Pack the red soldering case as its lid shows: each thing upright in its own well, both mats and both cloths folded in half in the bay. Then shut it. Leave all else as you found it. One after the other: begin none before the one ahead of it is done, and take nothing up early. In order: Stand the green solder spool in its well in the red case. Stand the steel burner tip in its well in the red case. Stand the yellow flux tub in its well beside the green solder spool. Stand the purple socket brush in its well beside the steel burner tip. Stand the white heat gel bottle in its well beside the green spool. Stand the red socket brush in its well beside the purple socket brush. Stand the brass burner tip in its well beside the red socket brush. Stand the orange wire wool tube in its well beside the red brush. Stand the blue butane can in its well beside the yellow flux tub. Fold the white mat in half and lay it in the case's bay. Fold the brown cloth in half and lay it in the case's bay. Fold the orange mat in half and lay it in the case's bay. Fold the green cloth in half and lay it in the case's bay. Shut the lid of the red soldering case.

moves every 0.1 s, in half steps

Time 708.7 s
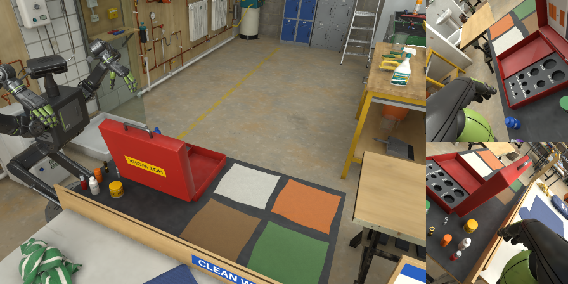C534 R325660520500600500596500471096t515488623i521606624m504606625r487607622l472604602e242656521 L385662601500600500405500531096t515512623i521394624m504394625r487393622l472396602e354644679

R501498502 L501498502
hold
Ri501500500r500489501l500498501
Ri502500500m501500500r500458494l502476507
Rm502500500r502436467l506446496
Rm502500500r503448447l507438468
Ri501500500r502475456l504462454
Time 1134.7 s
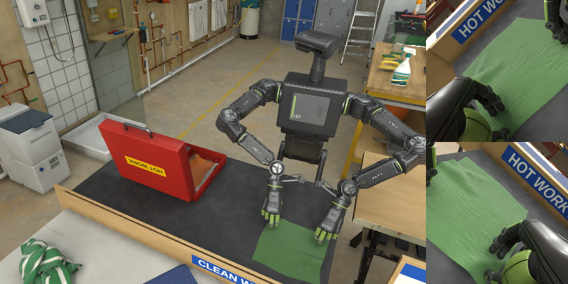C534 R565747466504600498473500404024t515528624i524567626m506566625r490540566l478539560e515667537 L607748449496600503563500577024t515472624i523433625m506433625r490460566l479461559e691665481

R501500512t500495500 L504502515
Lt501506501
R501500504
hold
Lt501507501
Rt501492501i500507500m501506500 L501500504t501513500i500494500m500494500
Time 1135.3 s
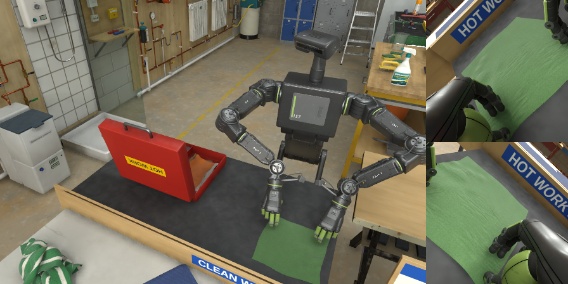C534 R565747467504600498473500404028t515525624i524567626m506568625r490540566l478539560e515668537 L607748450496600503563500577024t515472624i523433625m506433625r490460566l479461559e692665481

R501494504t501481500i500515500m501517500 L501494504t501525499i500485500m500485500
R501486502t501479500m501519500 L501486504t501526499
R498480499 L498478499t500517499
R497478497t499499500m499502500e499482498 L496476495t499499500e495482497
R493482489t499505500m499497500 L492480488498500501500t499492500
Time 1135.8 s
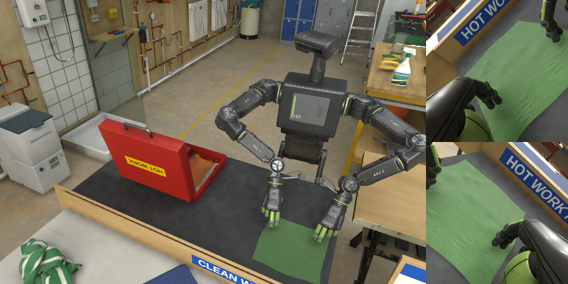C534 R565744467504600499473500404064t516505624i524582626m507586625r490540566l478539560e515665537 L607744449497600503563500577064t516497624i523418625m506418625r490460566l479461559e693663481

R491488482498500501500 L488488480
R490494478m500498500 L485492475498498501500t500495500
R489498476498502501500 L485496475
R487498476t500501500 L487498476498498501500
R488496478498502501500 L487498476
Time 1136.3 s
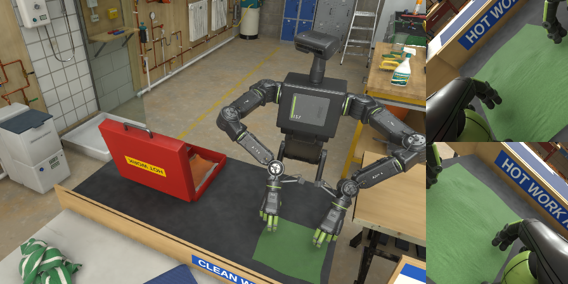C534 R562743460504600498472499404057t515511624i524582626m506583625r490540566l478539560e516665536 L604743442496600501563501578055t515489624i523418625m506418625r490460566l479461559e688662480

R490496478 L487496476498498501500
R490496478496502501500 L487496476
R488498478 L487498476498498501500
R488498478e512498491 L487498476e474498495
R490500480498502501500 L485498477498498501500e476498496
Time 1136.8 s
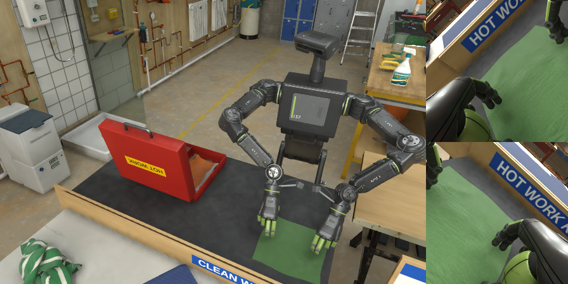C534 R559743453503600496471497404056t515511624i524582626m506583625r490540566l478539560e518665534 L600743434496600500561502579055t515489624i523418625m506418625r490460566l479461559e683662478

R491502482 L488498478496498501500e481504497
R492508488 L491506484e481508497
R496512495 L495514491
R498512501 L495514497
R499512502 L499512502
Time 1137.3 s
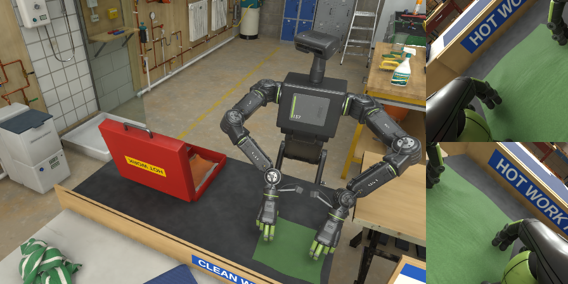C534 R557746450503600495470496405056t515511624i524582626m506583625r490540566l478539560e520667533 L598746431495600499561503579055t515489624i523418625m506418625r490460566l479461559e678664478

R501508502 L501508502
R501506502 L501506502
L501504502
hold
hold
R498502501t500505500i500495500m500495500 L498500501t500495500i500505500m500505500
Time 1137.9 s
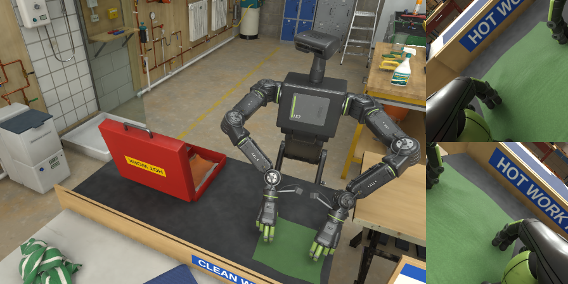C534 R557747450503600495470496405056t515511624i524582626m506583625r490540566l478539560e521668533 L598748431495600499561504579055t515488624i523418625m506418625r490460566l479461559e678666478

R497502497 L497500497
R495502495i500495500m500495500 L498500494i500505500
R492502494t501501500i500494500m500495500 L498500492t500495500i500504500m500505500
R492502494i500494500m500495500 L496500493i500504500
R493502496t500501500i500494500m500495500 L496500495t499495500i500504500m500504500
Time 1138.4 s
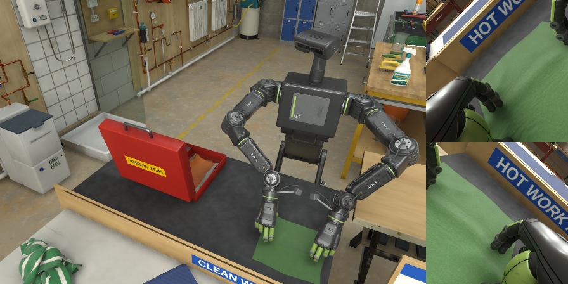C534 R557747449503600496470497405051t515509624i524575626m506576625r490540566l478539560e522669532 L597748429495600499561503580046t516486624i523425625m506425625r490460566l479461559e676666478

R493502496t500502500i500494500m500495500 L498500494t500499500i500504500m500504500
R492502494t499502500i500494500m500495500 L498500492i500504500m500504500
R492502494499500502500t499502500i500494500m500495500 L498500492i500504500m500504500
R493502496i500494500m500495500 L498500492i500504500m500504500
R491502496t499503500i500494500m500495500 L498500492t499498500i500504500m500504500
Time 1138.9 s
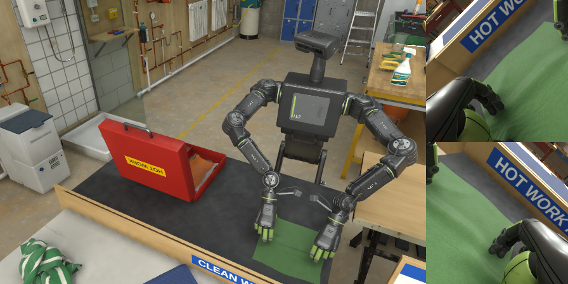C534 R555747447502600496470497405046t516504624i524564626m506567625r490540566l478539560e522669532 L597748427495600499561503580042t516489624i523432625m506431625r490460566l479461559e675666477

R490502494i500494500m500495500 L498500494i500504500m500504500
R492502494t498504500i500494499m500495500 L496500495i500504500m500504500
R493500496i500494499m500495500 L498500492i500504500m500504500
R492500494i500494500m500495500 L498500492i500504500m500504500
R492500494m500495500 L498500492i500504500m500504500
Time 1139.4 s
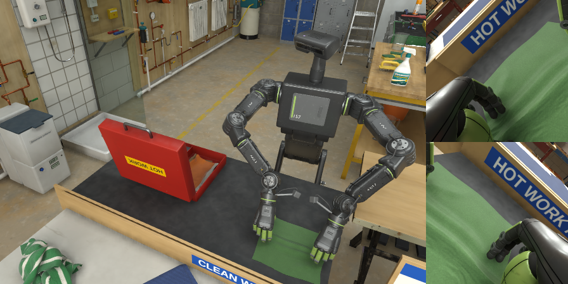C534 R554747445502600496470496405038t516504624i524555625m506559625r490540566l478539560e523669532 L596748425496600499560503580038t516491624i523438625m506437625r490460566l479461559e673666477

Ri500495500m500495500 Li500504500m500504500
Ri500494499m500495500 Li500504500m500504500
Ri500494499m500495500 Li500504500m500504500
Rm500494500 Li500504500m500505500
Rm500494499 Li500504500m500505500
